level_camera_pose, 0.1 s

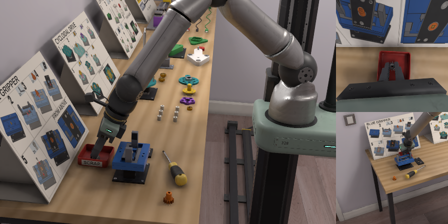R -180 735 1366, -43 90 0, 1 0 100, 14. Camera 765, 2 40 92, 100 -4 0
R455684592457590500501500600014

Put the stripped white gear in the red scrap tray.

R455684592457590500501500600028
